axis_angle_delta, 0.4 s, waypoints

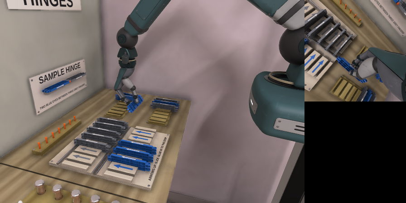R 547 8 88, -60 -5 -80, 79 6 -60, 4, tips 15 38 124, 23 57 125, 6 56 126. Base. Camera 215 647 414, 34 -85 -41, -92 -39 4

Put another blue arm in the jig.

position: -3.7 4.2 0.0; rotation: 0.00 -0.01 -1.00 37.2; gripper: 0.0; thumb: 0.0 0.5 -0.1; index: 0.0 -0.2 -0.1; middle: 0.0 -0.4 -0.2
base: 0.0 0.0 0.0
